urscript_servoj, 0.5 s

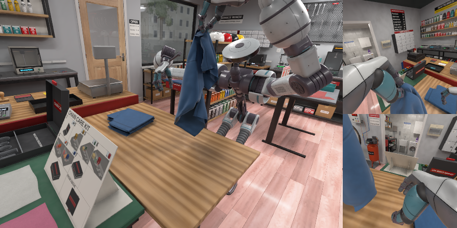R joints 121 67 -57 123 -96 77 -116, 668 -212 293, 0 40 -92, 100 0 0, 68, tips 21 14 153, 30 103 155, 6 103 155. L joints 144 36 -51 83 92 -83 37, 760 86 626, 7 -48 -88, -90 36 -26, 0, tips 21 -41 153, 31 -61 154, 6 -58 153. Torso joints 285. Base. Camera 1432 557 572, -67 -63 -39, -69 72 5
servoj([2.1114, 1.1679, -0.9897, 2.1392, -1.6767, 1.3404, -2.0250]) # right
rq_move(109) # right
set_thumb([0.021, 0.014, 0.153]) # right
set_index([0.030, 0.103, 0.155]) # right
set_middle([0.006, 0.103, 0.155]) # right
servoj([2.5159, 0.6255, -0.8962, 1.4410, 1.6134, -1.4558, 0.6524]) # left
rq_move(255) # left
set_thumb([0.021, -0.041, 0.153]) # left
set_index([0.031, -0.061, 0.154]) # left
set_middle([0.006, -0.058, 0.153]) # left
set_torso([0.285])
set_base([0.000, 0.000, 0.0000])

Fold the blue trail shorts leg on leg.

servoj([2.0615, 1.1851, -0.9765, 2.1385, -1.6593, 1.2463, -2.0027]) # right
rq_move(108) # right
set_thumb([0.022, 0.013, 0.153]) # right
set_middle([0.006, 0.102, 0.155]) # right
servoj([2.5582, 0.6467, -0.9608, 1.5223, 1.4439, -1.4854, 0.9837]) # left
set_thumb([0.024, -0.069, 0.143]) # left
set_index([0.029, -0.040, 0.145]) # left
set_middle([0.007, -0.052, 0.149]) # left
set_base([0.000, 0.000, 0.0001])
